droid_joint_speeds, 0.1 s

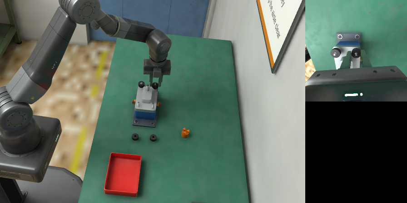R joints -44 50 71 0 59 -55, 525 354 105, 0 0 -100, 99 15 0, 26. Torso joints 513. Base. Camera 591 -696 1175, -4 66 -75, 99 14 6

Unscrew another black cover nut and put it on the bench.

[0.03, 0.00, -0.01, 0.09, 0.00, -2.16, 1.00, 0.000, 0.000, 0.000, 0.00]
